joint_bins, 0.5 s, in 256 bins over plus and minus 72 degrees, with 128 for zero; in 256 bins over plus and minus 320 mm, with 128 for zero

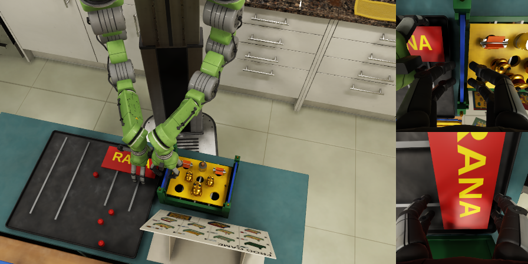R joints -13 -33 65 67 137 123 -15, 407 -126 20, 0 -1 -100, -97 26 0, 116, tips 18 -67 147, 18 66 147, -18 66 147, -18 -66 147. L joints -29 -4 59 55 126 142 48, 471 -25 109, 0 -2 -100, 28 96 -2, 24, tips 19 20 146, 18 -20 146, -18 -19 146, -18 20 146. Torso joints 718. Base. Camera 1045 76 1363, -51 2 -86, 4 100 0

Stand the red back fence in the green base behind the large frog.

128 128 128 128 128 128 128 235 128 128 128 128 128 128 128 128 128 128 128 128 128 126 151 116 112 148 112 58 128 128 128 128 128 128 128 128 128 128 128 128 128 128 128 128
